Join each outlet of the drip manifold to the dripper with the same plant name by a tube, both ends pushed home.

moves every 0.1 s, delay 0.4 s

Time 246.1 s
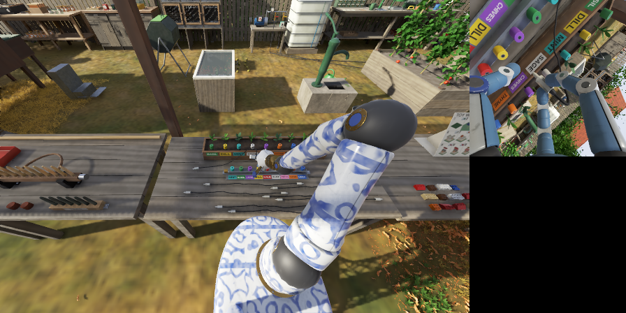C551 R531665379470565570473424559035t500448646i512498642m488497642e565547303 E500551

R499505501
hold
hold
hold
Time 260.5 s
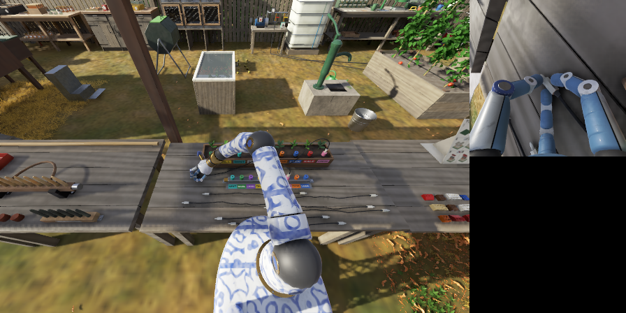C551 R441703373430570486569571514015t500483647i514505646m486505646e523600342 E500551

Rt500471501i480492488m521491487
Rt500471500m520492487
Rt500475499i482496488m518495487
Ri483500491m517500490
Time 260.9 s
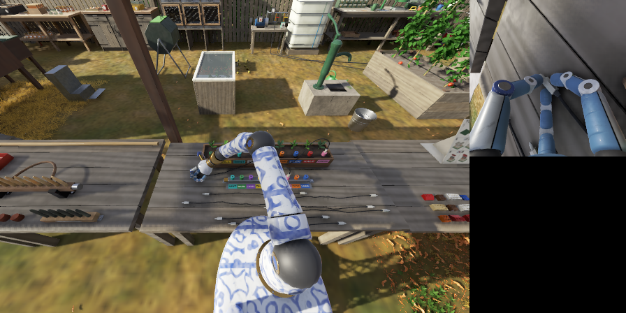C551 R441703373430570486569571514015t500483647i514505646m486505645e523600342 E500551

hold
Rm516501492
hold
Rm517499491
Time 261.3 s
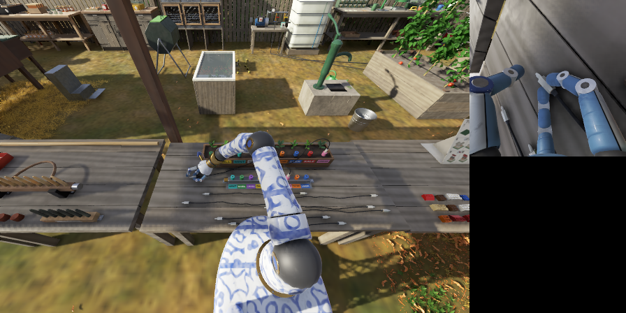C551 R441704373431571486569571514031t500454647i513499644m489499643e524600342 E500551

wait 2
Ri480495486m521494485
Ri479494485m521494484
R500500500
Ri479498487m521498487
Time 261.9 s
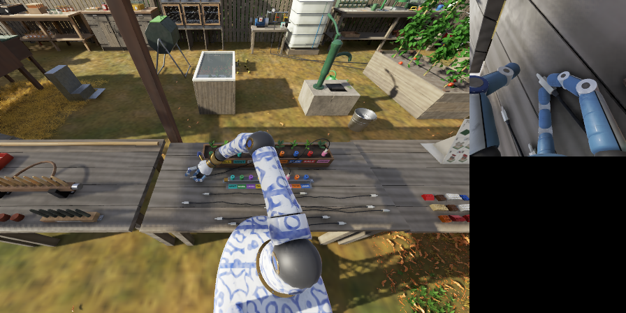C551 R441704373430570486569571514035t500448646i512501644m489500643e524600342 E500551

Ri479499488m520500489
hold
hold
hold
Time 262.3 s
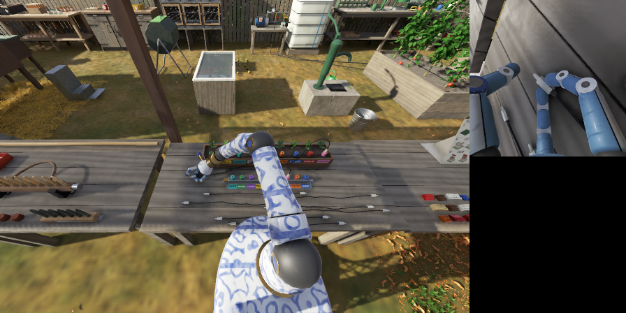C551 R441704373430570486569571514035t500448646i512497642m489496640e524600342 E500551

hold
R500484500
R501467500502499500500
R506452502508496499500e509458490
R511444504516493497500e513448484
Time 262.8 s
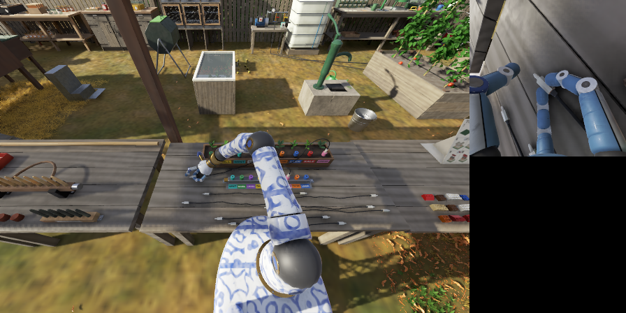C551 R441704373430570486569571514035t500448646i513497642m489497640e524600342 E500551

R515440506523490497500
R517439507528489497500
R519440508529490495500
R519442508527492492500
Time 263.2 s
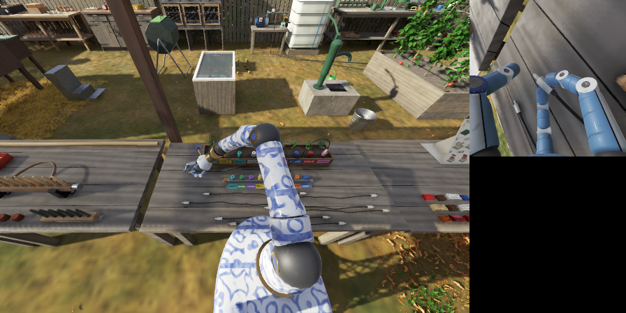C551 R443689374432572490569569522035t500448646i513497642m489497640e526589340 E500551

R519452508525493488500
R519462508523493484500
R520477509521494482500
R520490510521494480500
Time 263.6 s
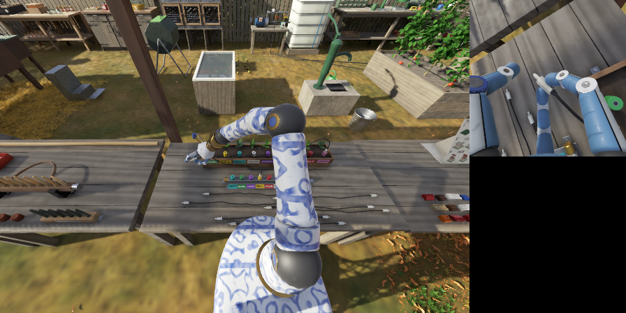C551 R449666377436576508567551553035t500448646i513497642m489497640e533565328 E500551

R521498510520494479500
R521500510519494479500
R521501510519493478500
R521502510518493477500
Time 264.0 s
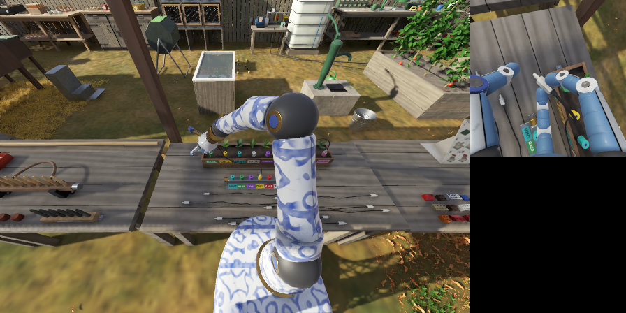C551 R460649382453582533567509574035t500447646i513497642m489497640e529548312 E500551

R521504511518492477500
R522507511518492476500
R524511512517491476500
R523514513516490476500
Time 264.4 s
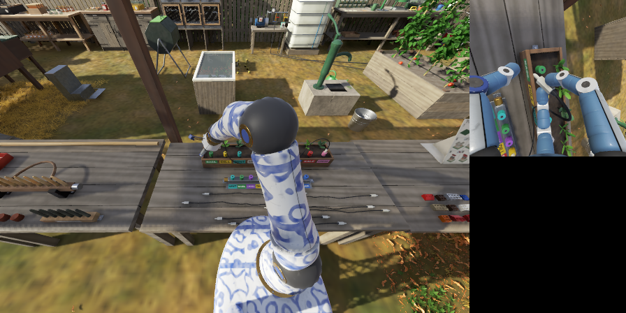C551 R468650386471582550557473577035t500447646i513497642m489497640e515544301 E500551

R522522515515490477500
R519529516513491479500
R511530514508495487500
R504527510
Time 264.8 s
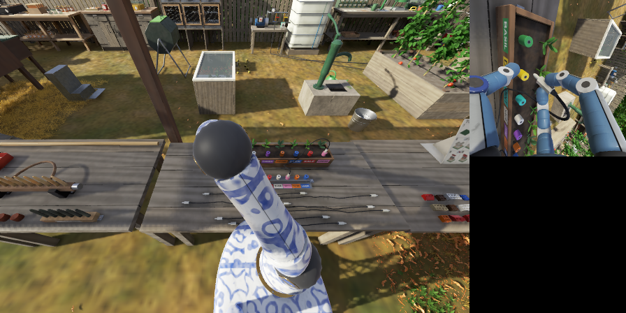C551 R480653392491572569528435571035t500447646i513497642m489497640e496549292 E500551

R501517506501500499500
hold
hold
hold
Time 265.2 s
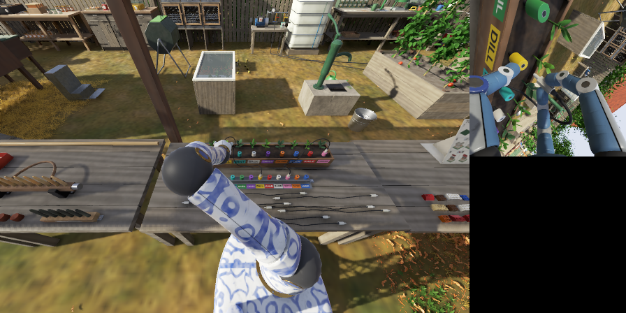C551 R487664398499563578504422563035t500447646i513497642m489497640e479565292 E500551

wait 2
R501502499501500499500
R502505499502499499500
R502506498502499499500
R503506499
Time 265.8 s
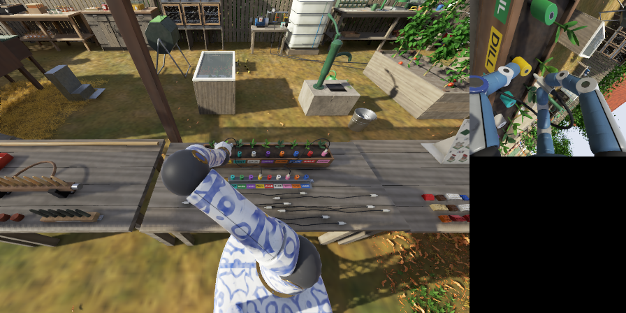C551 R487667399499562578504422562035t500447646i513497642m489497640e476569294 E500551

R503505499501500499500
R502505501
R501504502
R501504502
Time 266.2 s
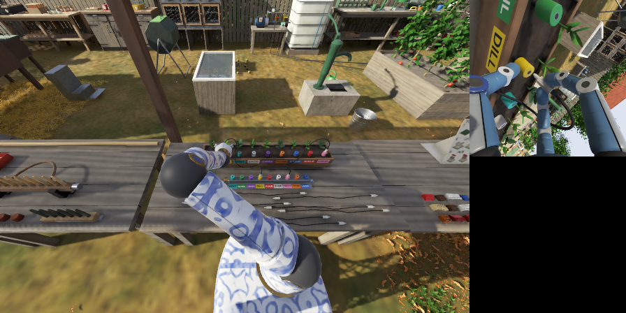C551 R487668399499561579502421561035t500447646i513497642m489497640e474572294 E500551

R501504501
R500505499
R500506498
R500506498
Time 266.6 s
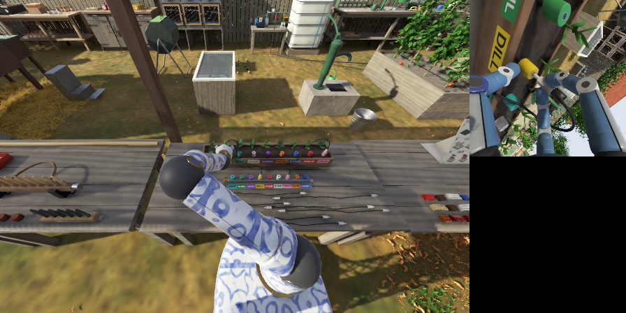C551 R488671399500560580502420560035t500447646i513497642m489497640e473574294 E500551

R500506499
R500507500
R500504501
R500502501t500497501
